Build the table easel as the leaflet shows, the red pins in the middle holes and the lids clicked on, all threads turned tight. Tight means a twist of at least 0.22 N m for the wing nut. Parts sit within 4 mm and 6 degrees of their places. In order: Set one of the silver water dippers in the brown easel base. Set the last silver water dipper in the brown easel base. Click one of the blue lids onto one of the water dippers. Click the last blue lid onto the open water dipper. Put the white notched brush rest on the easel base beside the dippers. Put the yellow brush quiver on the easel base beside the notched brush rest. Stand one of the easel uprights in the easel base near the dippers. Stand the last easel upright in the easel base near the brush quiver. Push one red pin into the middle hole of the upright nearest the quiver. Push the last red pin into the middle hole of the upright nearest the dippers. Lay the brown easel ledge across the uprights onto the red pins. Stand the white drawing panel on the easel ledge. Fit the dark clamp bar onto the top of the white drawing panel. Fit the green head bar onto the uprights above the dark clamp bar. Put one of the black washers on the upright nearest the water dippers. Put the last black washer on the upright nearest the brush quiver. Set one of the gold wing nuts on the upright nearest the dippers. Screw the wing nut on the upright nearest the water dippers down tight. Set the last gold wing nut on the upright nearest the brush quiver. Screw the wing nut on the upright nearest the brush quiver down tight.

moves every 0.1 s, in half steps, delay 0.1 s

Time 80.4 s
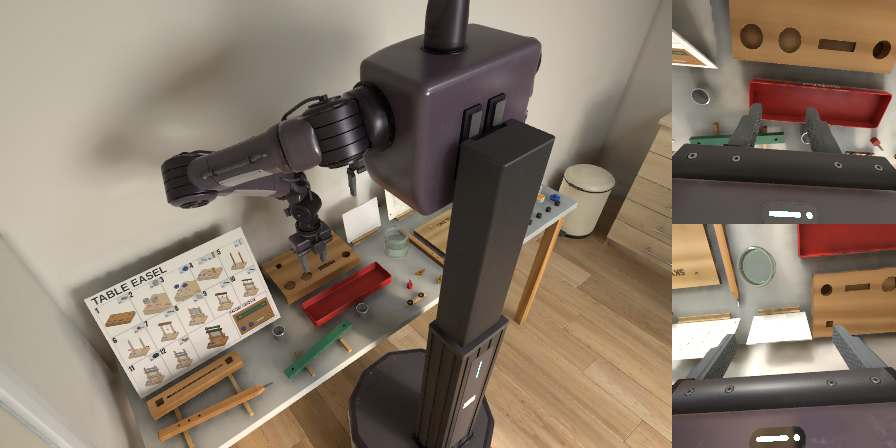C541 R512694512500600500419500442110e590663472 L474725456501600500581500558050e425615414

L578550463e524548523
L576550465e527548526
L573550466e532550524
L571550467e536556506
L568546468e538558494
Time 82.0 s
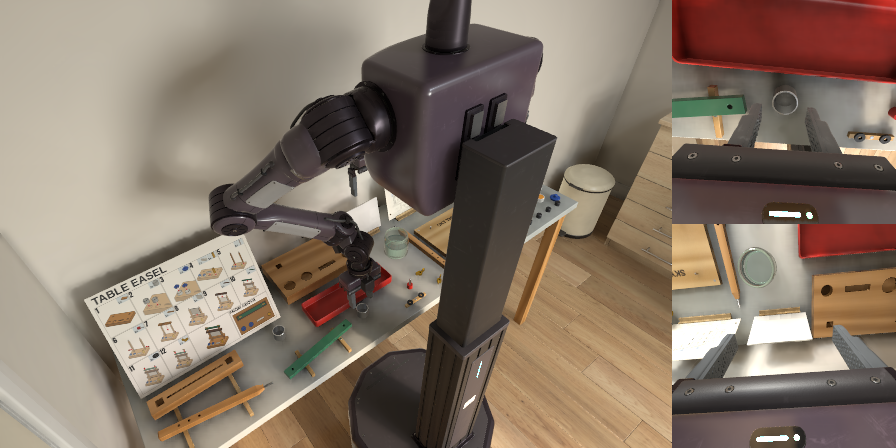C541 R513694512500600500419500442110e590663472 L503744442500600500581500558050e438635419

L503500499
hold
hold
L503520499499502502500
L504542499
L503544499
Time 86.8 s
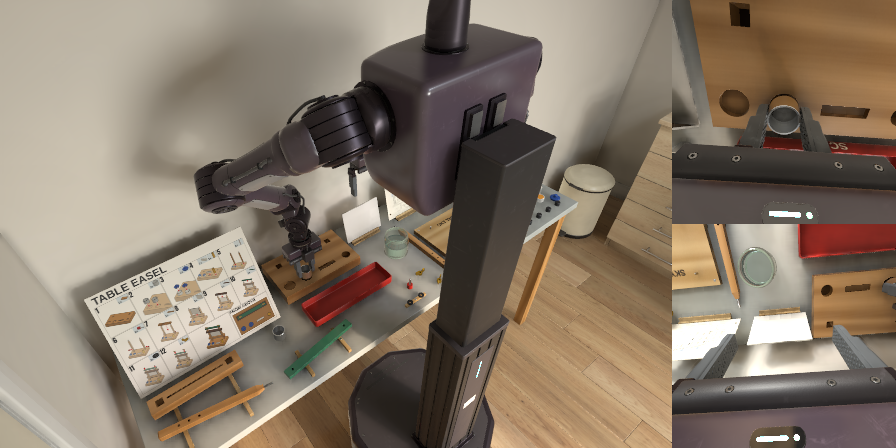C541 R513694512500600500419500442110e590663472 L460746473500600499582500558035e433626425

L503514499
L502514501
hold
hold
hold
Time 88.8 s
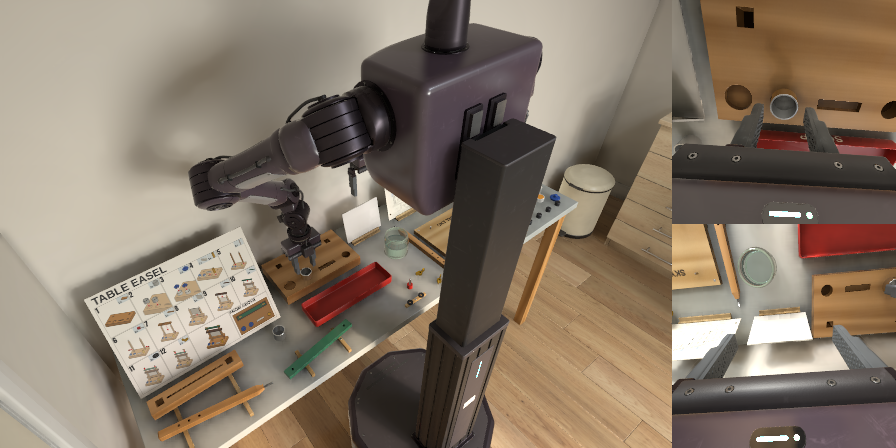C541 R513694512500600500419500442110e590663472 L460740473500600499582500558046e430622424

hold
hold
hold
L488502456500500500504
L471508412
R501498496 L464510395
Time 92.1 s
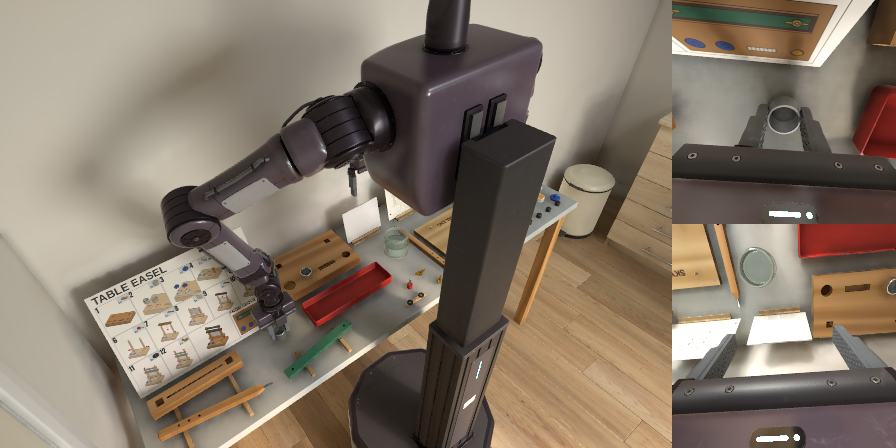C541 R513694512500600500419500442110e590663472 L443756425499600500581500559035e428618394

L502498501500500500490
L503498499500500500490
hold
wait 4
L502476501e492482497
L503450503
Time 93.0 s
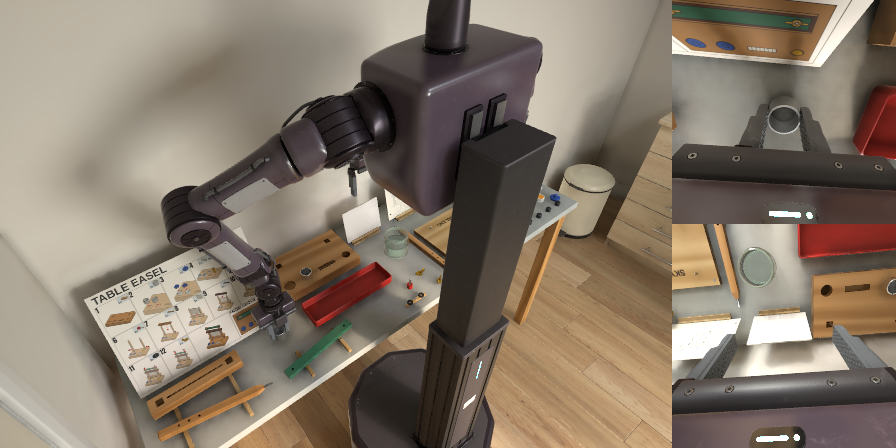C541 R512694512500600500419500442110e590663472 L443754425499600500581501559035e427617394

L506432508
L509424518
L517440544
L525464570
L529492588
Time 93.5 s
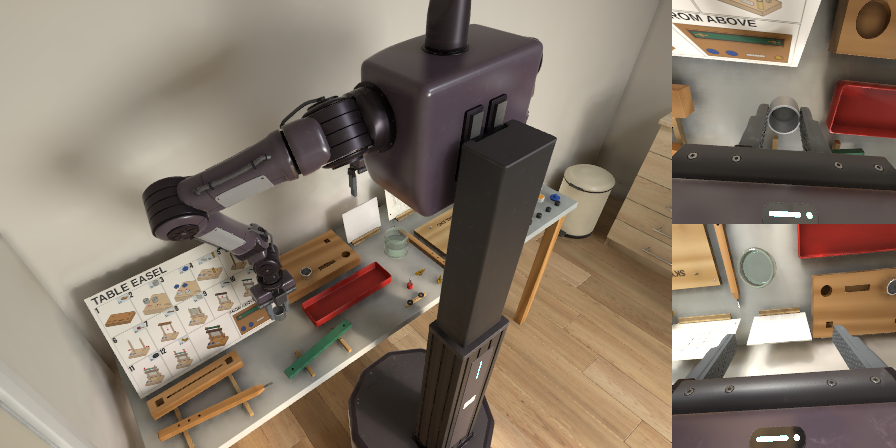C541 R513694512500600500419500442110e590663472 L446738434499600500581501559035e425610391

L531514595e499538584
L531524593e507542591
L530522586500502500500e512538582
L525516563
L515508537
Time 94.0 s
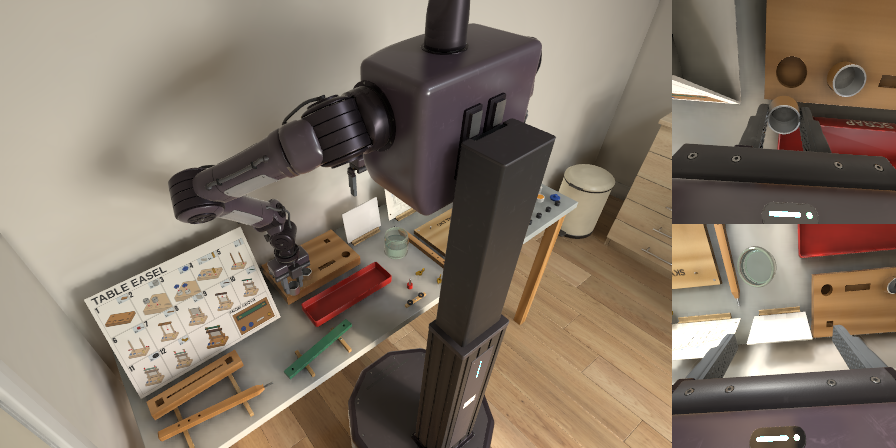C541 R512694512500600500419500442110e590663472 L453743457499600500582500558035e427618409

L507502515
hold
hold
hold
hold
L497500503
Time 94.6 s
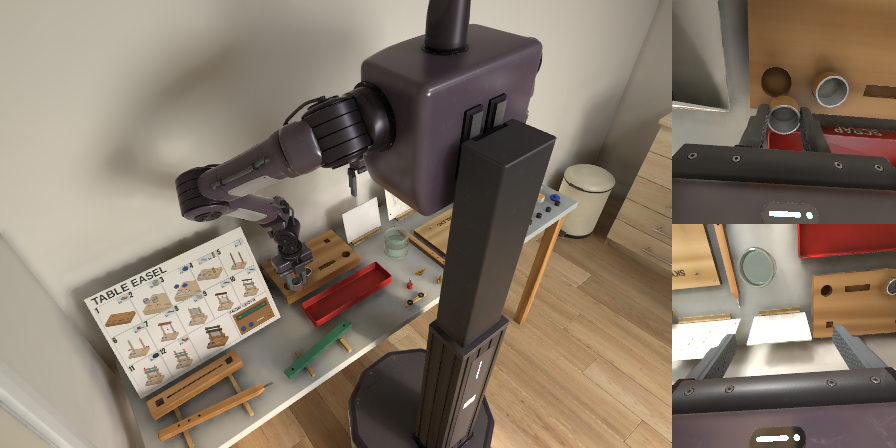C541 R512694512500600500419500442110e590663472 L454744460499600500582500558035e428621414

L492502506
L489502507
L491502508
L491502508
L491500508498500499500
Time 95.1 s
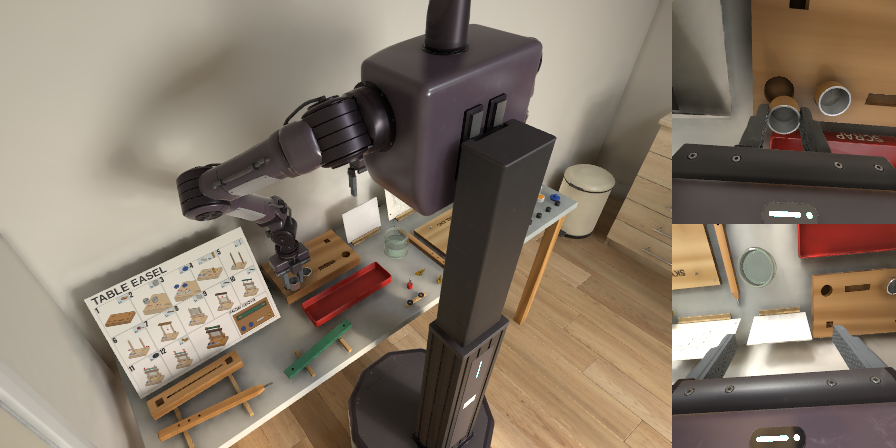C541 R512694512500600500419500442110e590663472 L451745462499600500582500558035e428621415

L489500507
L489502507
L491502508
L491502508
L497506503
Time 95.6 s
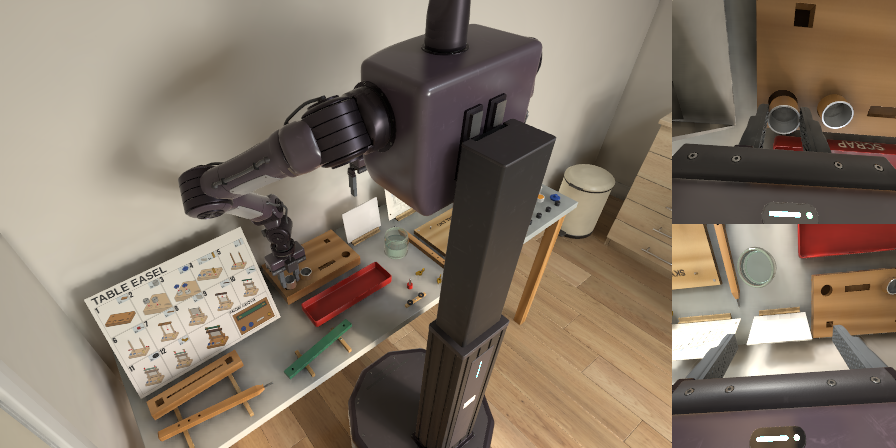C541 R512694512500600500419500442110e590663472 L448746464500600499582501558035e429622417

L500512500
L503514499
L503512499
L503508499
hold
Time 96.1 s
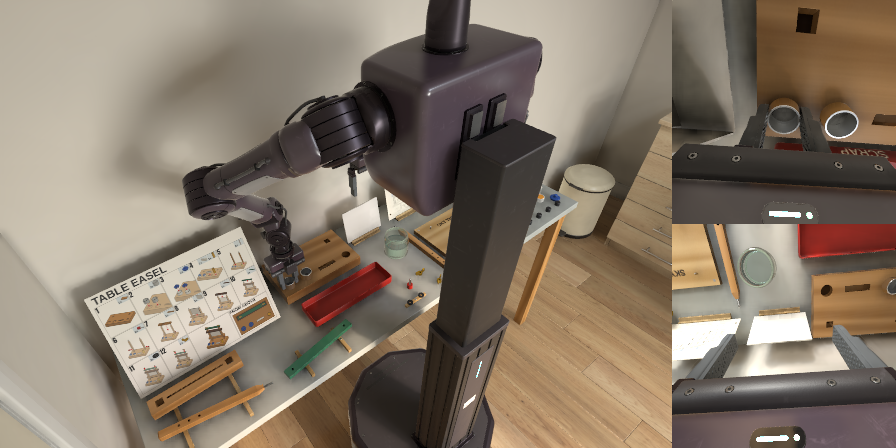C541 R513694512500600500419500442110e590663472 L447749465500600499582500558035e430623418

L503506499500500500500
hold
hold
L503502499
L503500499500500500511
hold
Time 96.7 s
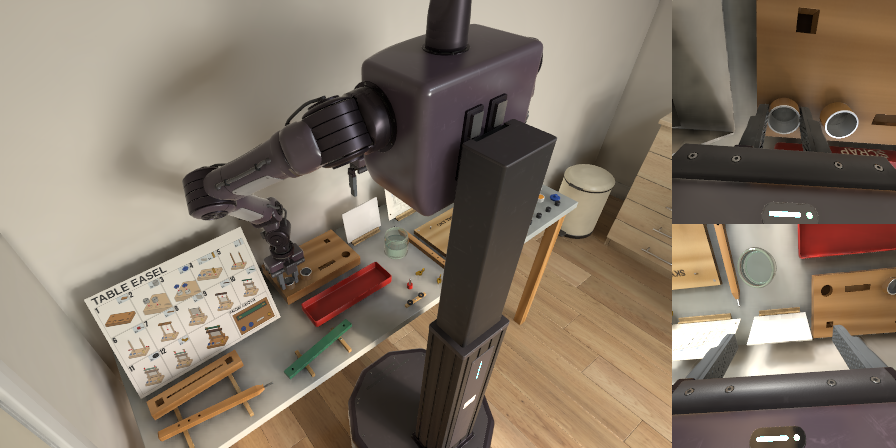C541 R513694512500600500419500442110e590663472 L447749465500600499582500558035e430623417

hold
hold
hold
hold
L502494501
L502478501
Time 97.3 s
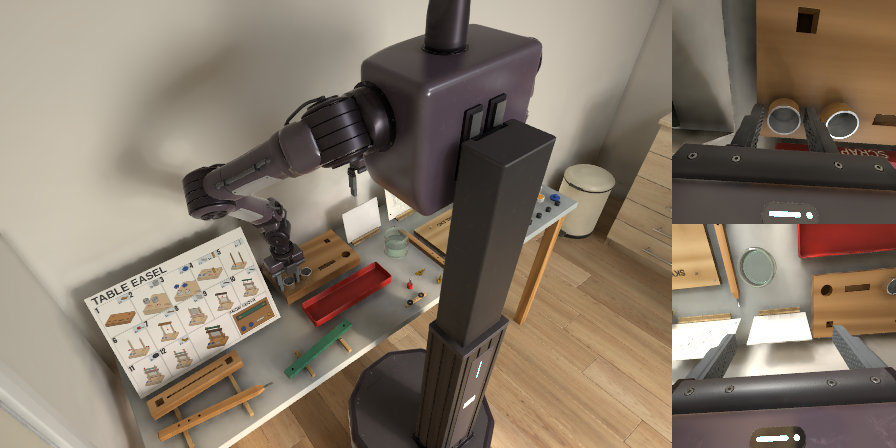C541 R513694512500600500419500442110e590663472 L447749465500600499582500558046e429623417

L502460501e487476494
L503452499e486472491
L503454499e489476490
L503472499
hold
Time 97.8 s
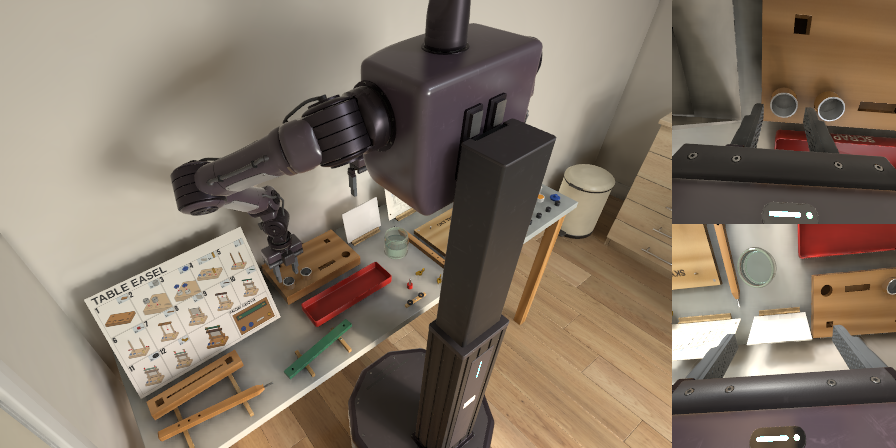C541 R513694512500600500419500442110e590663472 L447739465500600500582500558046e427618415

hold
hold
L503498499
B500496500
B500488500
B500480500
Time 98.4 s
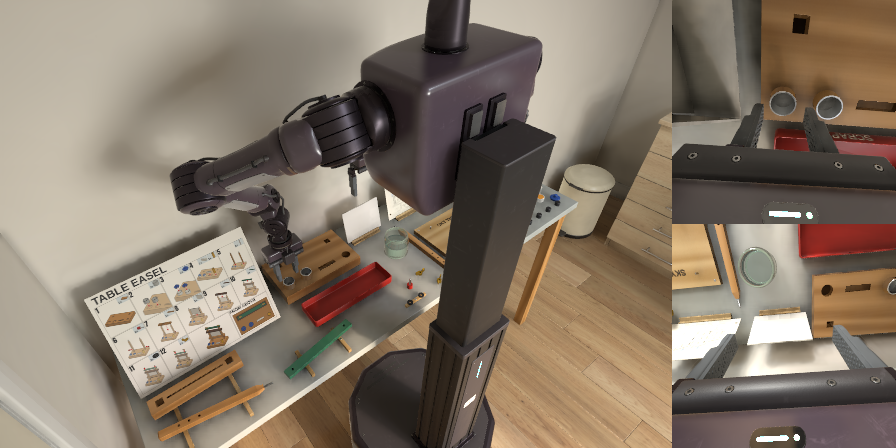C541 R513694512500600500419500442110e591663472 L448739465500600500582500558046e427617415

L507496504 B500473500
B500465499
B500458499
B500452500
B501448500
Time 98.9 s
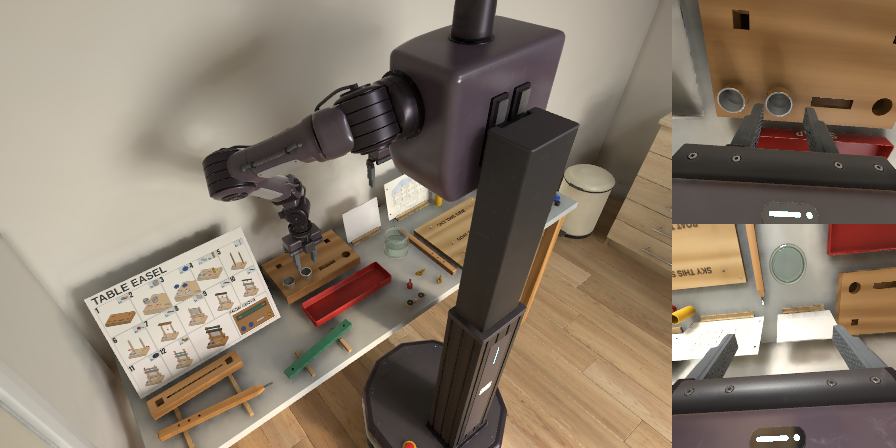C541 R531694525500600500418500442110e609663484 L466738478500600499582500558046e445617428

B501443499
B500440499
B500437499
B501434499
B501433499
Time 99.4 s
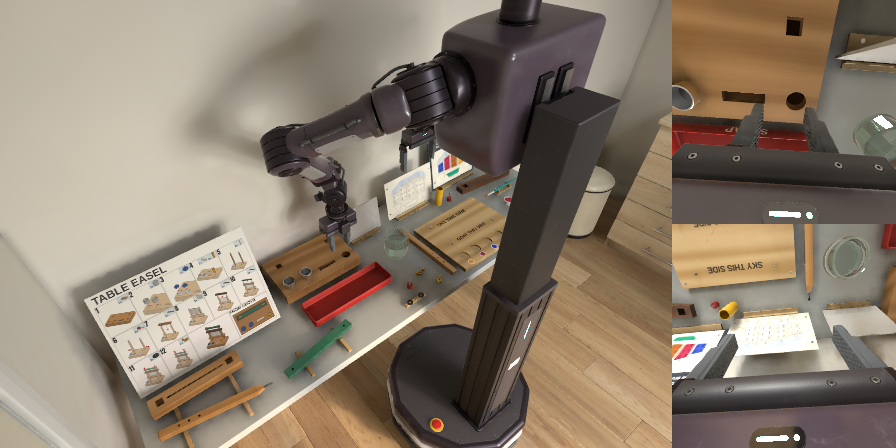C541 R556694543500600500418500442110e631663500 L490738496500600499582500558046e466617444

B500434500
B500435499
B501437499
B501440499
B501444500
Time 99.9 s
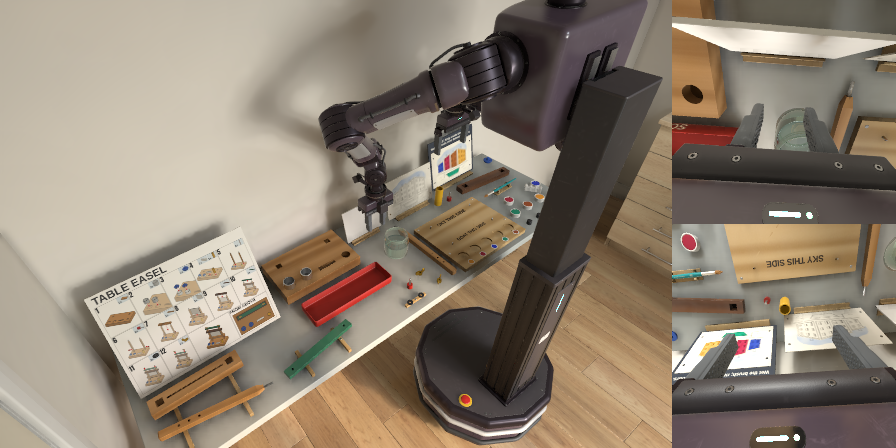C541 R588694567500600500418500443110e666663526 L523738520500600499582500557046e501617469

B500449500
B500454500
B500460499
B500467499
B500474500
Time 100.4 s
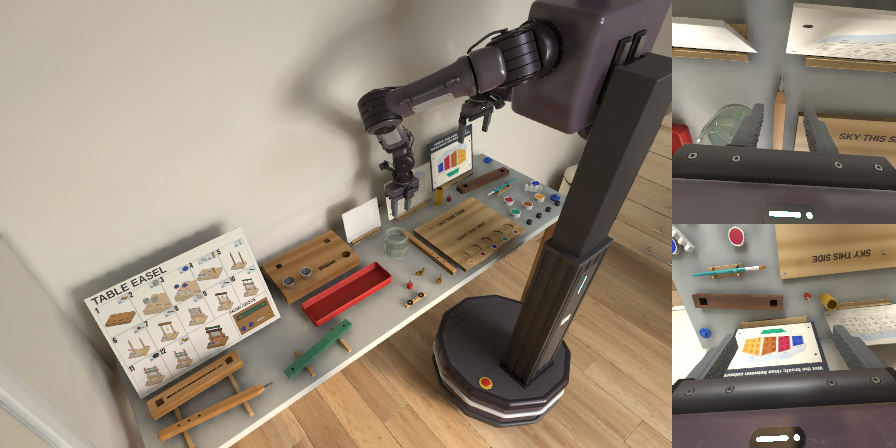C541 R609694581500600500418500443110e686663539 L543738534500600499582500557046e521617484

B500482500
B501490500
hold
hold
hold
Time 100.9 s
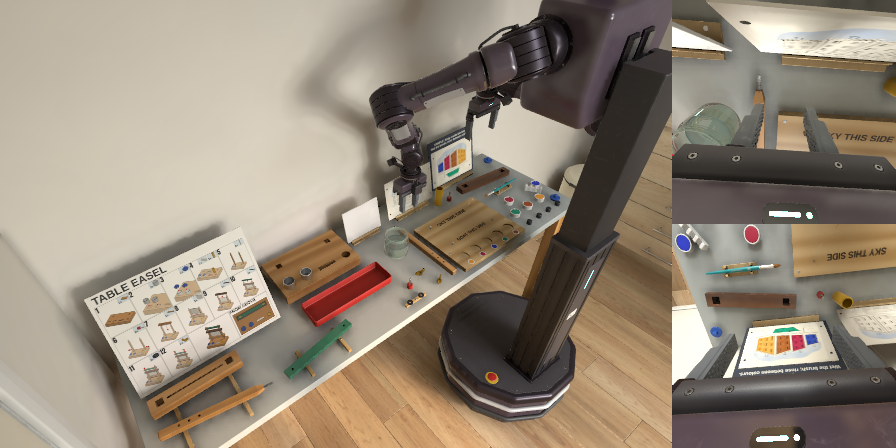C541 R612694584500600500418500443110e690663543 L547738537500600499582500557046e525617487

hold
hold
hold
hold
hold
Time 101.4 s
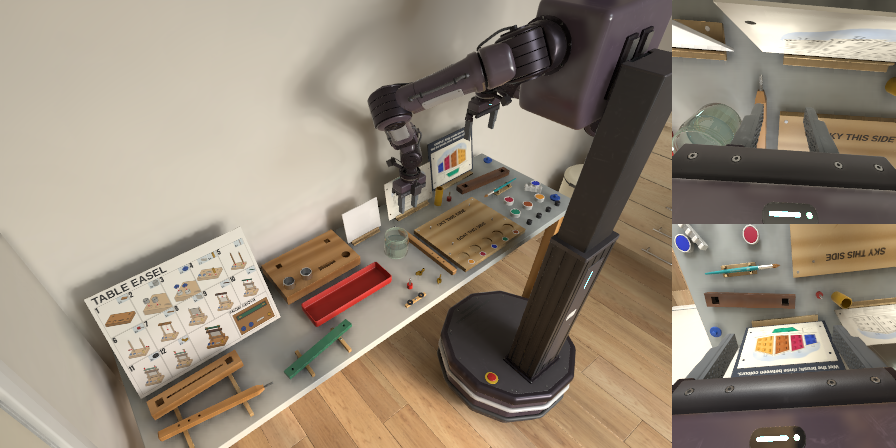C541 R613694584500600500418500443110e690663543 L547738537500600499582500557046e525617487

hold
R520524528500500500460e496500486
R538550555500500500460e495500477
R544562564500500500460e495500484
R543562566e497500497
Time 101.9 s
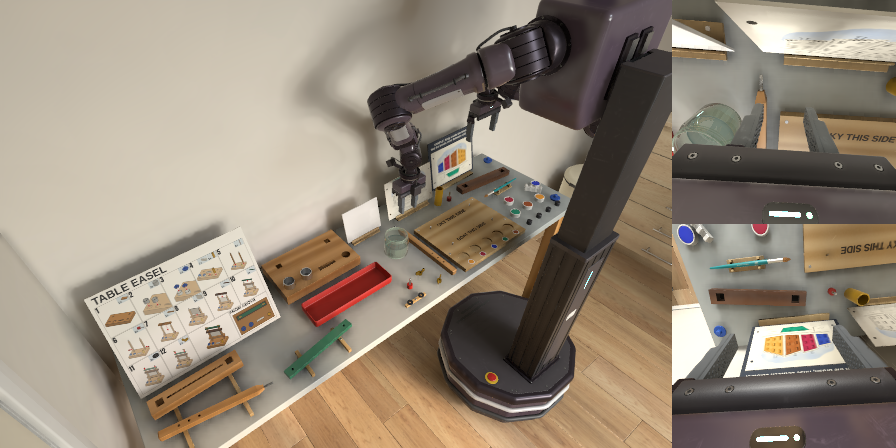C541 R618703594500600500418500443110e689663539 L547738537500600499582500557046e525617487

R544560564
R542560563502500501460
R541560565502498501460
R541558565500498500460
R542558563500500500472
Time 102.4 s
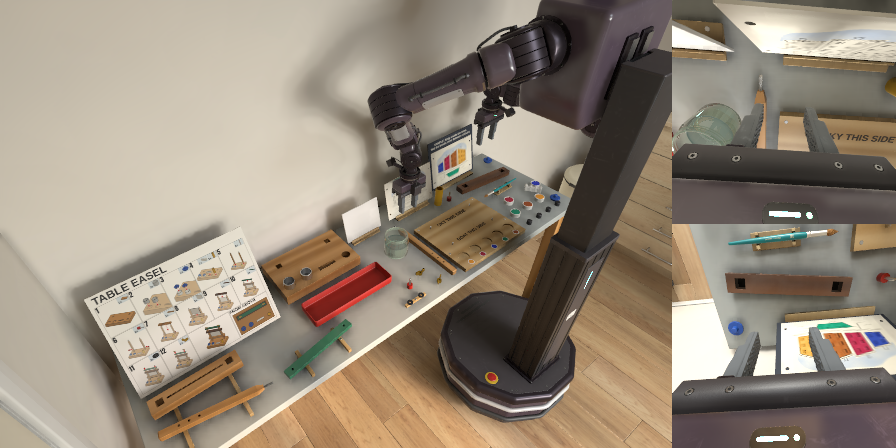C541 R629720612500600499419500442041e687663542 L547738537500600499582500557046e525617487

R542560563
R541560565
R541558565
R542558563
R539554558
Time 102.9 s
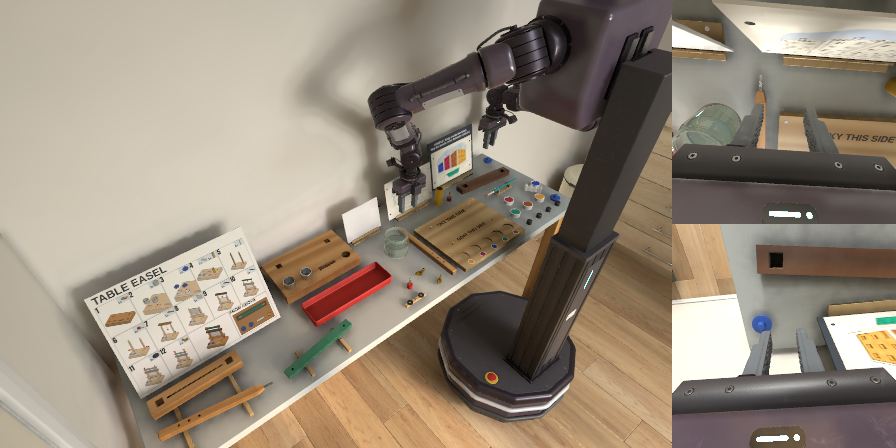C541 R640737630500600499419500442028e685662554 L547738537500600499582500557046e525617487

R530538542
R517522525
R508508509
R504500501
hold
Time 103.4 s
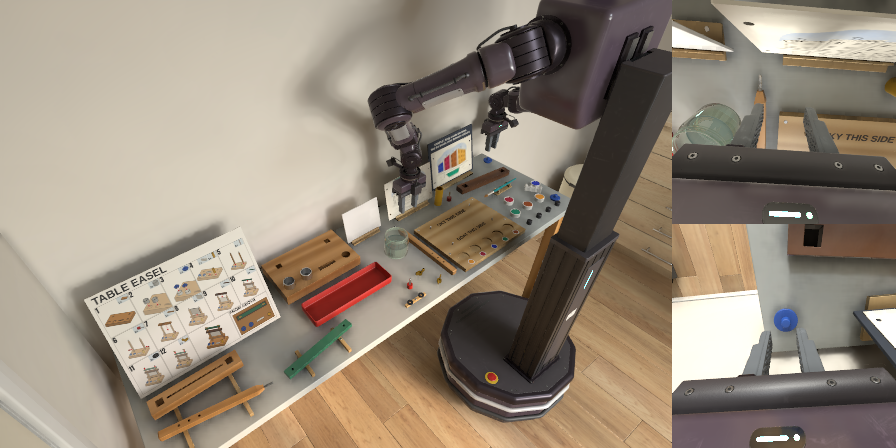C541 R645744637500600500419500442028e684661560 L547738537500600499582500557046e525617487

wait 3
R503498499
hold
R503498497
hold
hold
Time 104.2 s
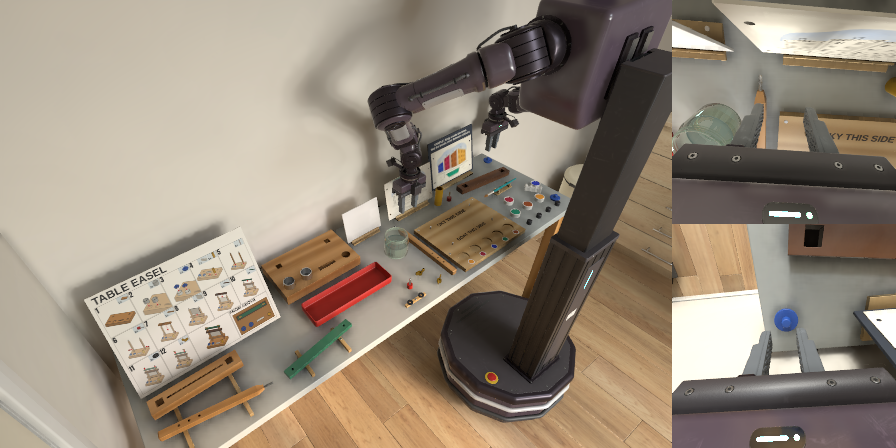C541 R645743636500600500419500442028e685661560 L547738537500600499582500557046e525617487

hold
R499522497
R496542499
R498544499
R499540497501498503500
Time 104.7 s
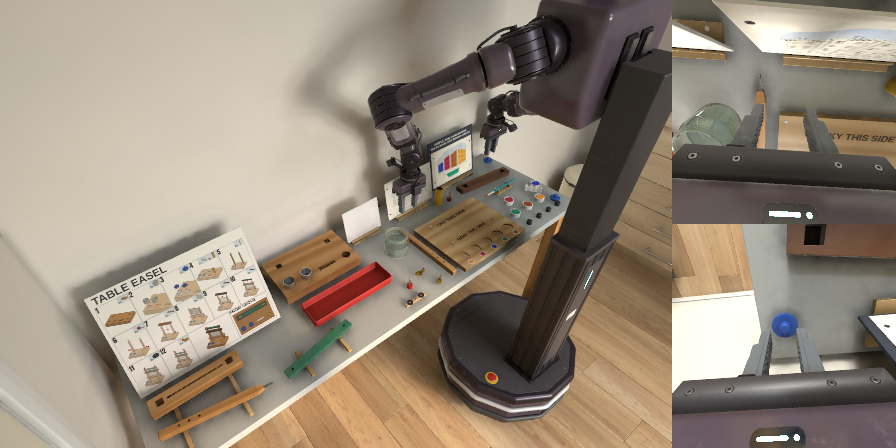C541 R644750636500600500418500442028e684661562 L547738537500600499582500557046e525617487

R501532498
R503520499500500500500
R503508499
hold
hold
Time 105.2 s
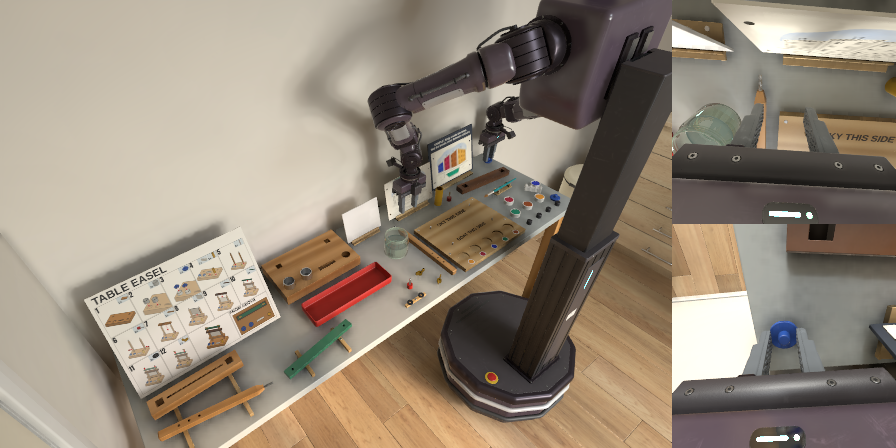C541 R644756636500600500419500442028e683660565 L547738537500600499582500557046e525617487

hold
R501500498500500500472
hold
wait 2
R503498499
hold
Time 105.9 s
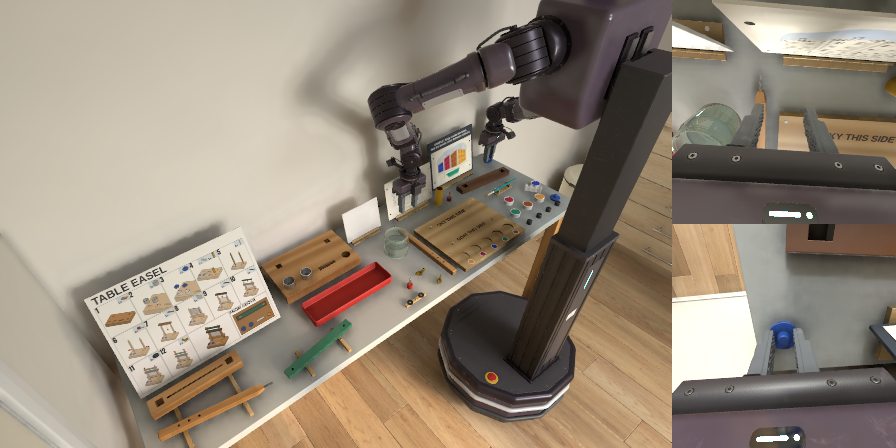C541 R644756636500600500419500442013e683660565 L547738537500600499582500557046e525617487

hold
hold
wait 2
R503476499 L540490524498506499482
R508456494501500503500 L578484550498512499500
R530458481506500506500 L594482560498514499500e525520574
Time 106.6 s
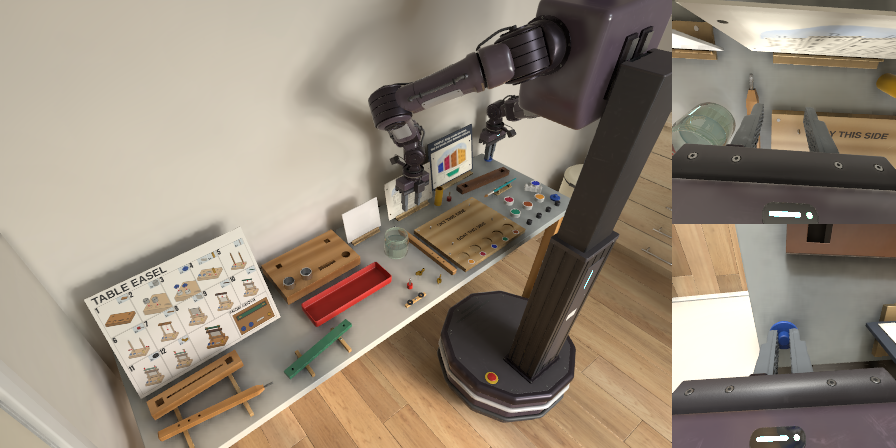C541 R644753636500600500419500442012e683660564 L552737541501600499584500554046e526618489

R552466465514500509500 L594482558496514499500e530518580
R568472456517500512500 L592482557496514499500e536520580
R576476450518500515500 L591482555496512499500e543520578
R579478449519500513500 L589482556496512499500e550518576
R576480450519502513500 L588484558498514499500e556514576
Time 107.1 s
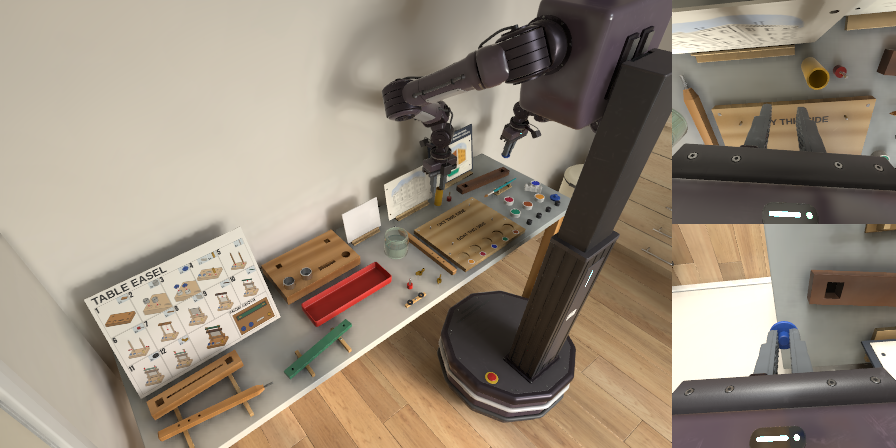C541 R663744624489598516419500442012e698661535 L580732559501600495591501542028e538624514

R576480452519502513500 L589486556499514497500e561512574
R576480450519500513500 L583484554497512497500e561508568
R577480448518500515500 L551488530498508499500
R575478448518500515500 L516496508
R573476447519500513500
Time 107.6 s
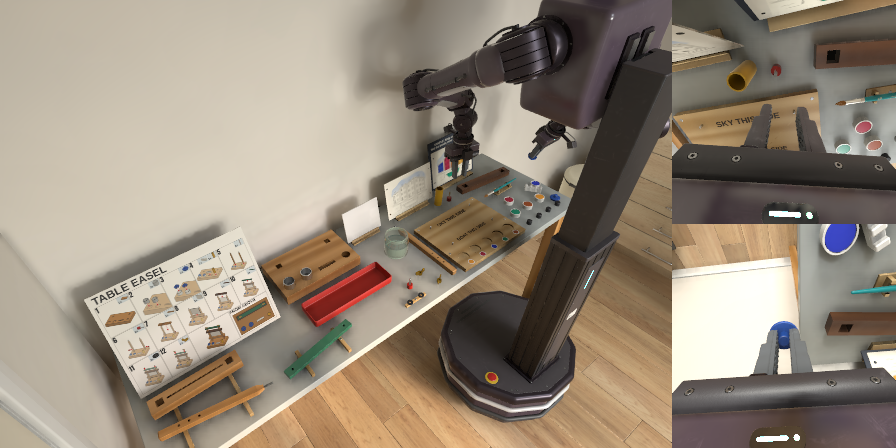C541 R684738611476591533418499442012e705653512 L597729570502600493594501534028e550626527

R573476449519500513500
R574478449521500513500
R571480455519500513500
R544488471510500508500
R514496490503500503500
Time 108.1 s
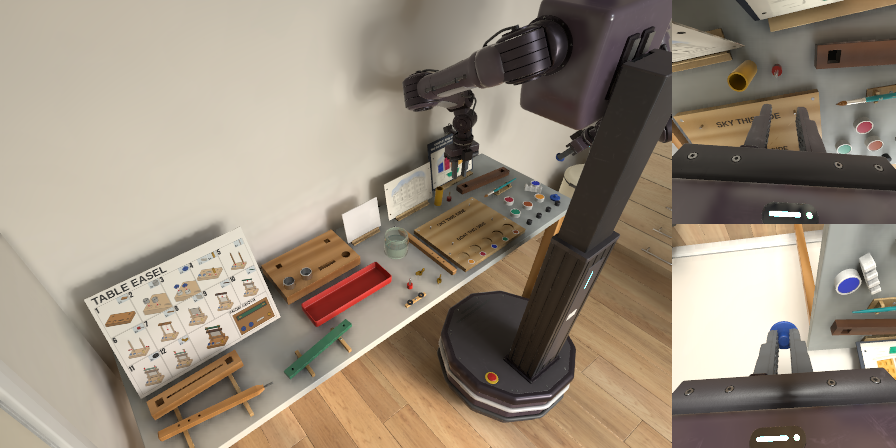C541 R702733599468582546418500442012e709644501 L597729569502600493594501534028e550626527

hold
hold
hold
hold
R499498496 L499498496
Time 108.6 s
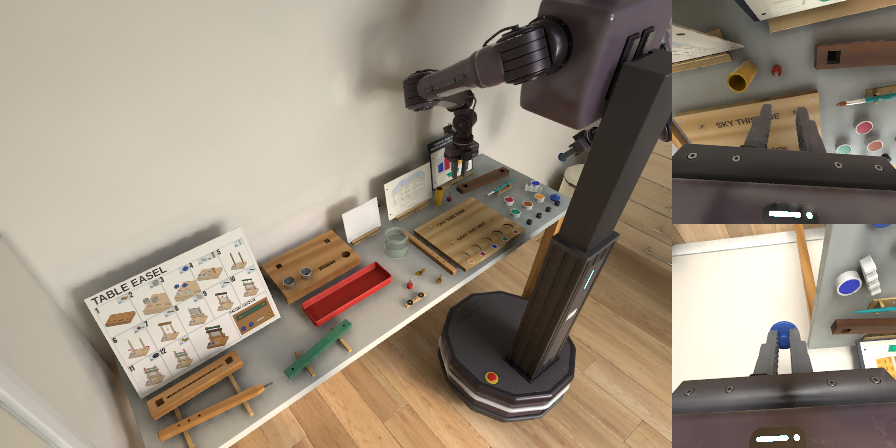C541 R702733599467582547418500442012e710643500 L597729569502600493594500534028e549626527

R499500496 L497500497
hold
hold
R499498497
hold
B500500497
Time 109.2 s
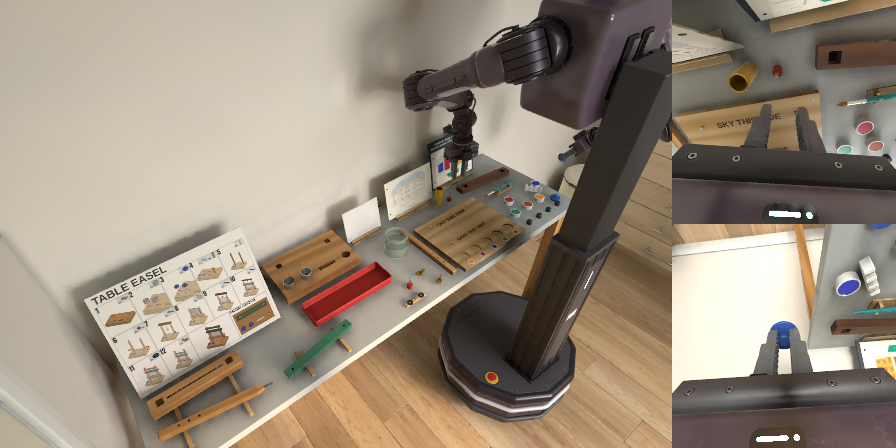C541 R702733599467582547418500442012e710643500 L596730569502600493594501534028e549626527

B500500490
B500499480
B501498469
L501498498 B501498459
B501498450
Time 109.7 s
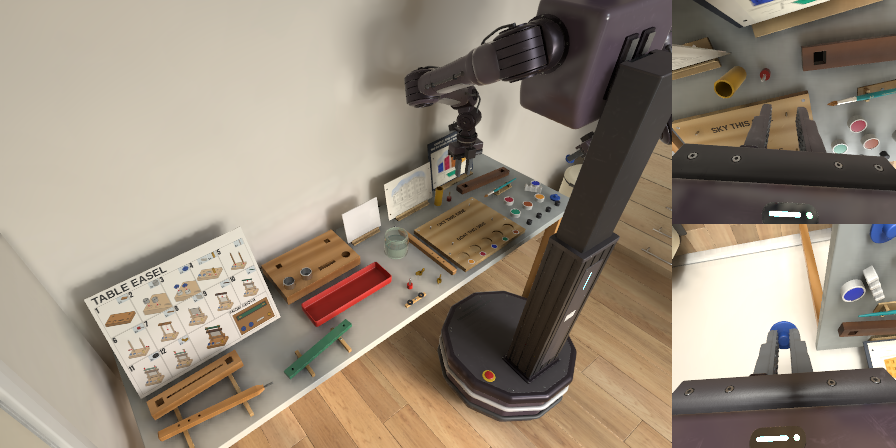C541 R709733595471582549414500449012e710643497 L602730574501600493596500527028e551626533

B500497442
B501497436
B501497431
B501497426
B501496424
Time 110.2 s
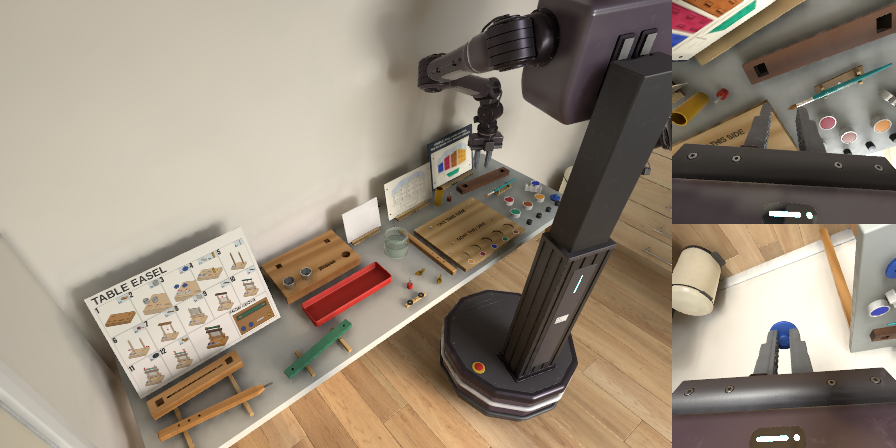C541 R735733577485582555404500473012e709643481 L625730585500600493600500500028e567626561

B501496423
B501496423
B501497425
B501497429
B500497433
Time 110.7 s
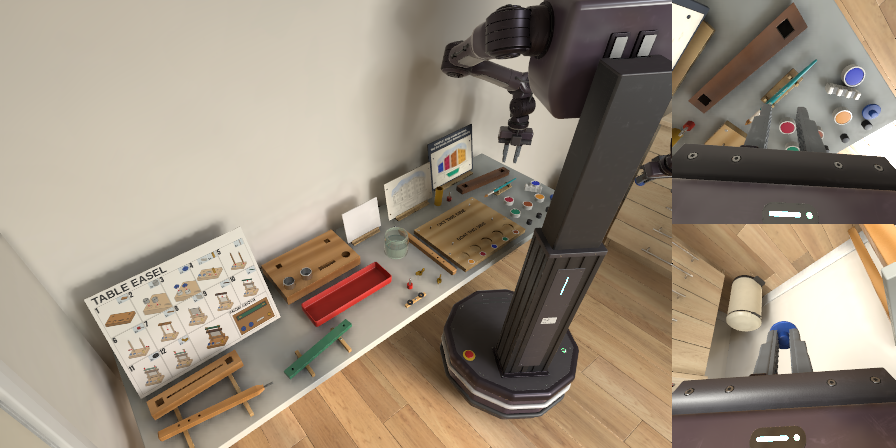C541 R755733551501582557400500502012e703643467 L653730590497600493596501471028e590626584

B500497439
B501497447
B501498456
B501499465
B500499475
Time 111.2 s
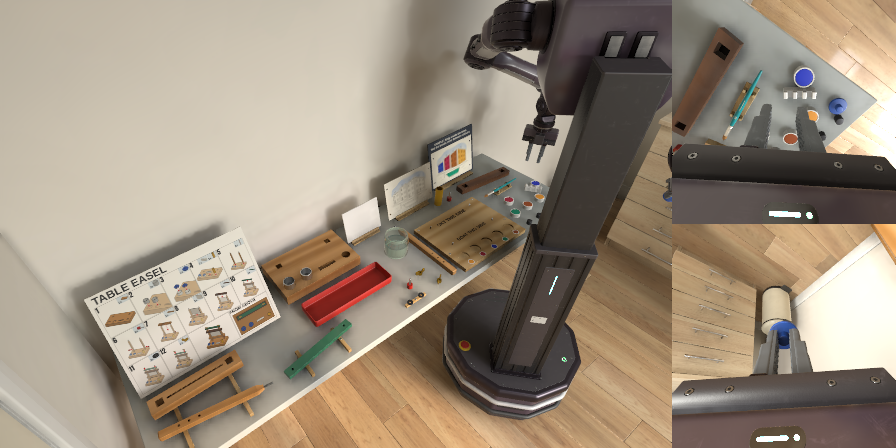C541 R764733530512582556402500522012e696643458 L672730589496600494588501453028e608626595

B500499485
hold
hold
hold
hold
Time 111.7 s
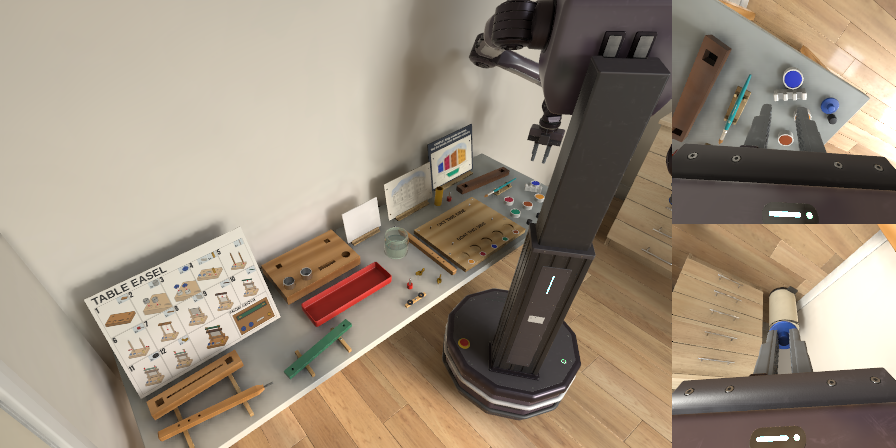C541 R765733527514582556403500524012e696643457 L674730588496600494587501451028e611626596

hold
L518516472503488499500
L537534447505476498500
L546540435507472498500
L545538437507472498500
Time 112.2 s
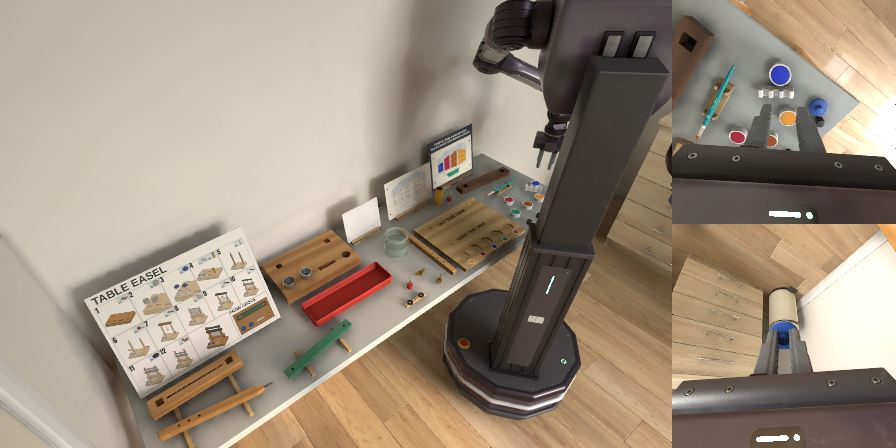C541 R765733528514582556403500524012e696643457 L681736580498600497593501464028e616633591

L541536442505474498500
L537532449503476497500
L526524462503482497500e518530466
L514514477503488499500e507522475
L505506487
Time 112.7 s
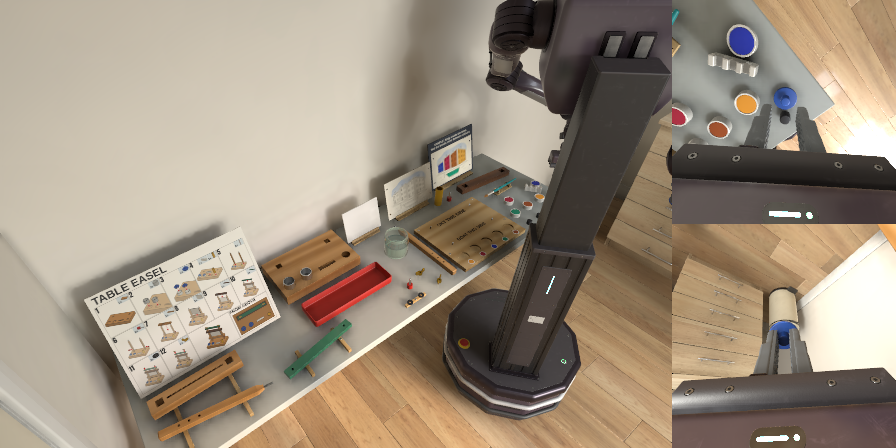C541 R765733528514582556403500524012e696643457 L690744568499600500599501483028e623641581

L499500496
hold
hold
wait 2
L496520499501500498500e496512488
L494542498e494522475
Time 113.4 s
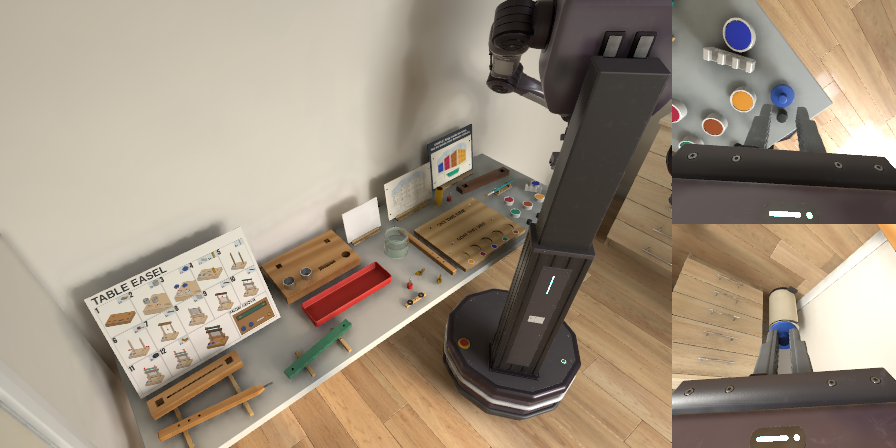C541 R765733528514582556403500524012e696643457 L690744567500600500599500483028e623642580

L494546500e502520475
L498540499e510512482
L498532499e511506487
L498520499e510504491
L499510497
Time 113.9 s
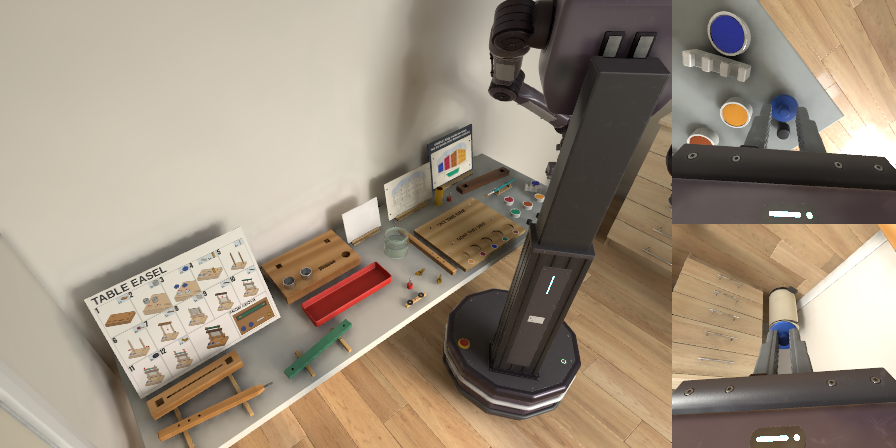C541 R765733527514582556403500524012e696643457 L689755567500600500599500483028e625646575

hold
hold
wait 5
L498498499500500500472
hold
hold
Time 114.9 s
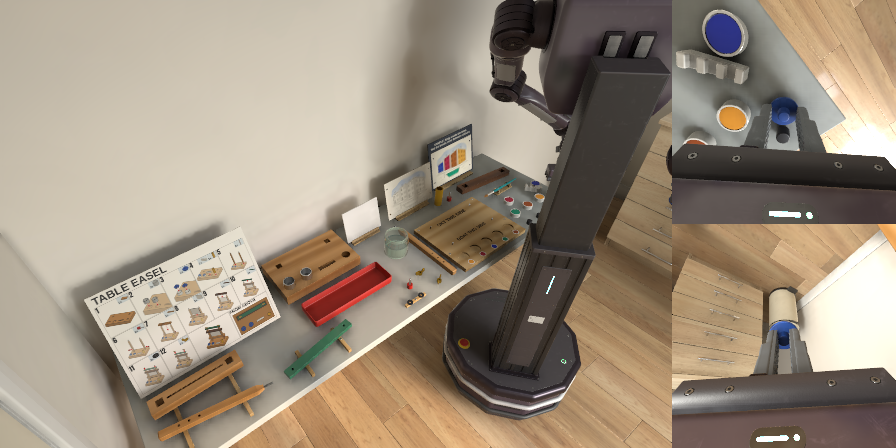C541 R765733528514582556403500524012e696643457 L689756567500600500599500483028e625646575

hold
hold
hold
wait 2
L498480499
L498460499
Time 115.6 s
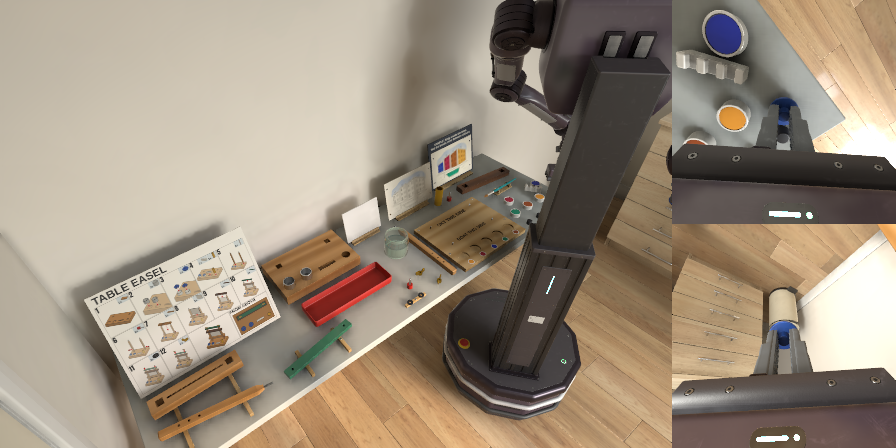C541 R765733528514582556403500524012e696643457 L689756567500600500599500483012e625646575

L498452499500508500500
L498452499500518500500
L496458499500526500500
L498462499500530500500e502480524
L498464499500530500500e505478523
